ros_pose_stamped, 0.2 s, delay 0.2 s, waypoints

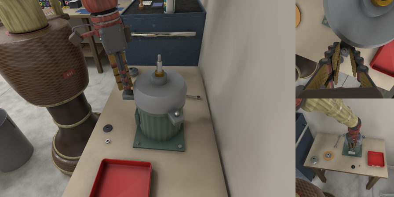R 596 -37 906, 8 4 -100, 81 -58 4, 20. Camera 881 -316 1191, -45 60 -66, 83 55 -6
pose: {position: {x: 0.5959, y: -0.0368, z: 0.9060}, orientation: {x: 0.889, y: 0.456, z: 0.044, w: 0.001}}
gripper: {position: 0.0198}

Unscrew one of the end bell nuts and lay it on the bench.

pose: {position: {x: 0.5957, y: -0.0358, z: 0.9013}, orientation: {x: 0.939, y: 0.341, z: 0.047, w: -0.002}}
gripper: {position: 0.0098}
